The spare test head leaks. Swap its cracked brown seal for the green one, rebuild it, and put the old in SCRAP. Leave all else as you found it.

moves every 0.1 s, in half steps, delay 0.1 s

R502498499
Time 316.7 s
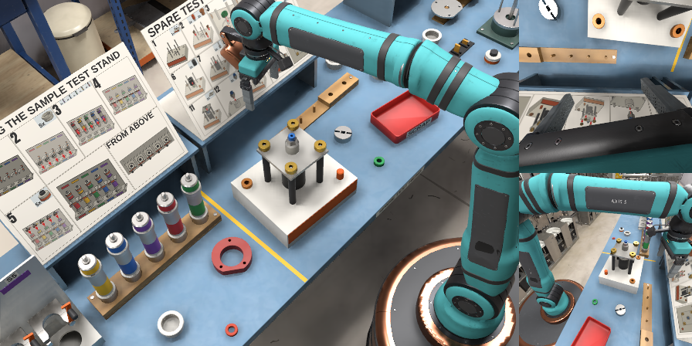C553 R483754503500600500450500413110

R502484499
R502462499
R502430492500508500500
R503400485500520500500
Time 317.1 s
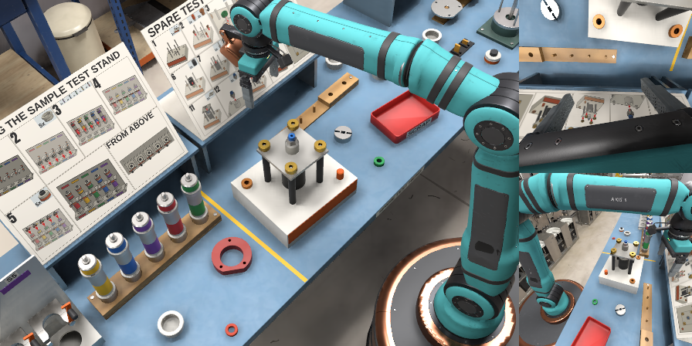C553 R483751503500600500450500413110

R502396464500550500500
R503414441500584500500
R506444422500612500460
R506470413500624500460
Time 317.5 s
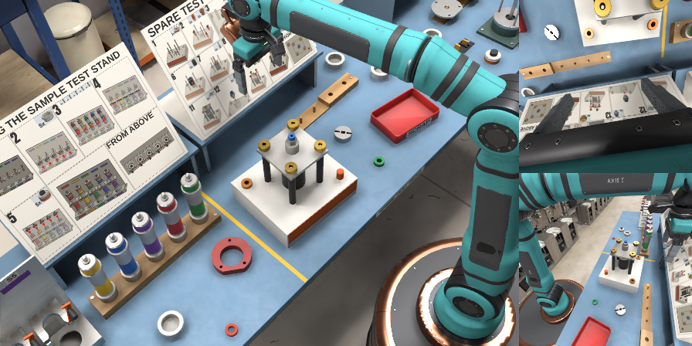C553 R484736497500600500427500432110

R506484411500628500460
R504494410500630500471
R505496411500630500500
R505498412500630500500
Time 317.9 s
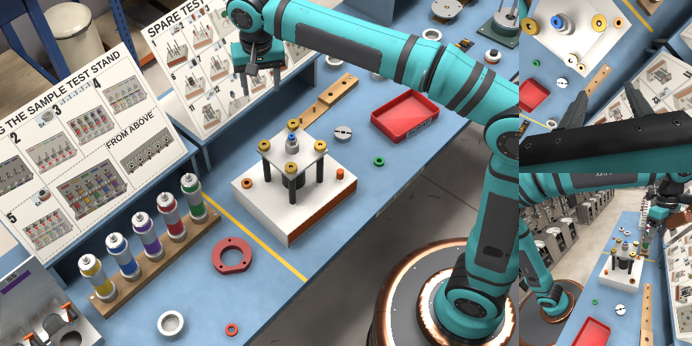C553 R484733483500600500400500497060

R507496411498630500500
R507498412498630500500
R506500412498630501500
R506510421500616500500
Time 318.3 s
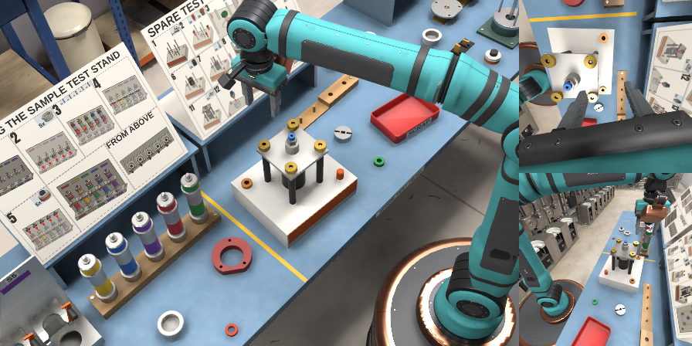C553 R485733469500600500423500564060

R504518434500596500500
R504520456500566500500
hold
hold
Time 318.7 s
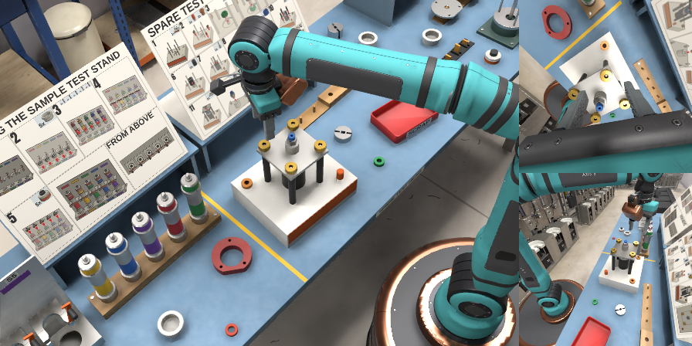C553 R485736459500600501465499594060

hold
R501500498
hold
E497498
E481488
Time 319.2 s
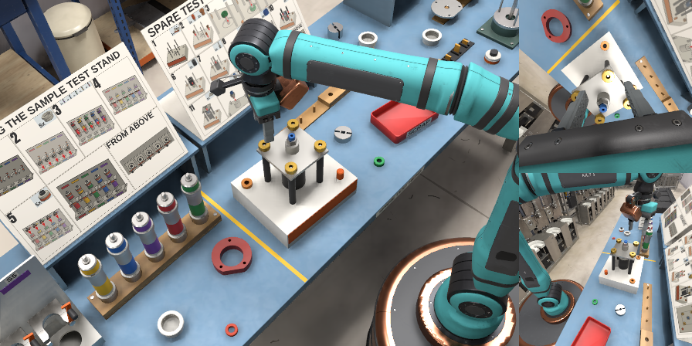C553 R485737458500600501468500595060

E453471
E420449
E388429
E364414
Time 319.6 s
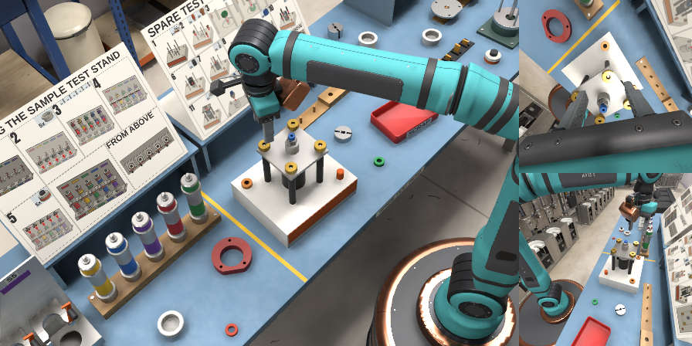C553 R485737458500600500468500595060

E348404
E344402
E351406
E369417
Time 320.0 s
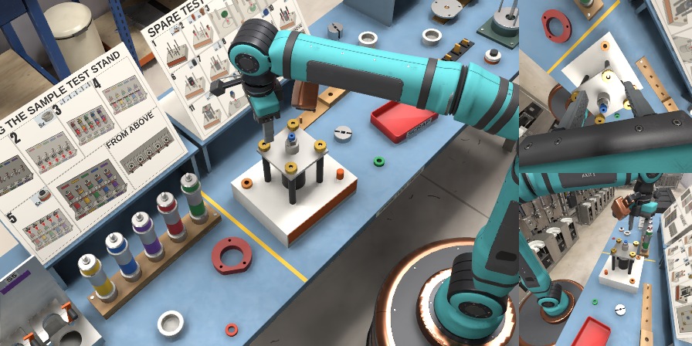C553 R485737458500600500468500595060

E397435
E432457
hold
hold
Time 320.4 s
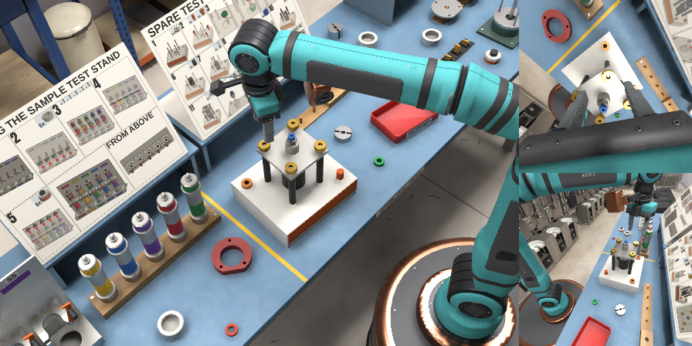C553 R485737458500600500468500595060

hold
hold
hold
hold
R502500501500500500478
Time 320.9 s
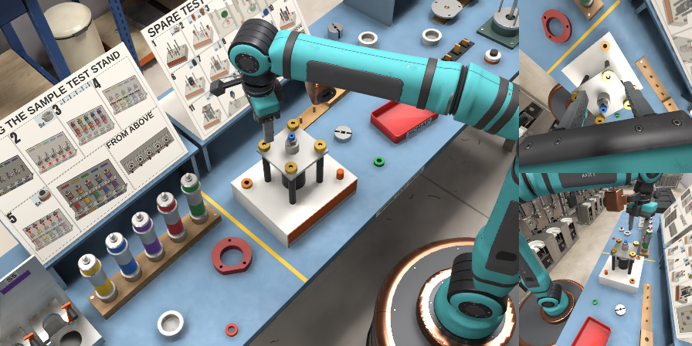C553 R485737458500600500468500595060

R499510504
R496526507498500499500
R496548507
R498566506
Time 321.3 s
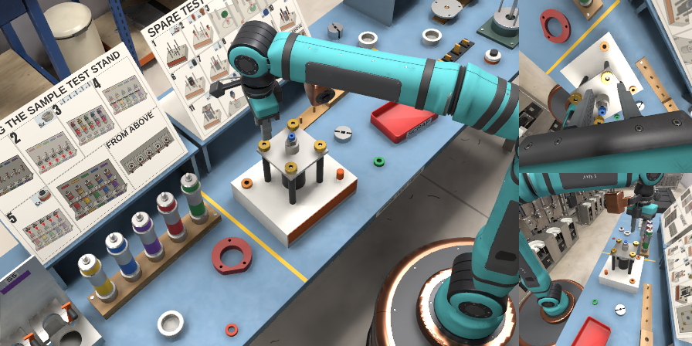C553 R485739459500600500468500595038

R501570503499502502500
R502564501
R502548501
R502536501
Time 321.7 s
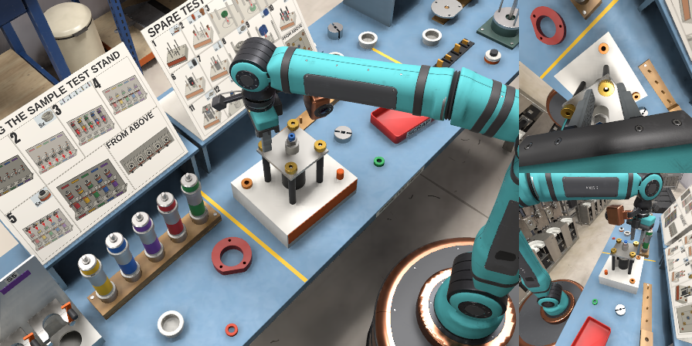C553 R484750459500600499468500595038

R502520501
hold
R503502499
R503500499500500500462
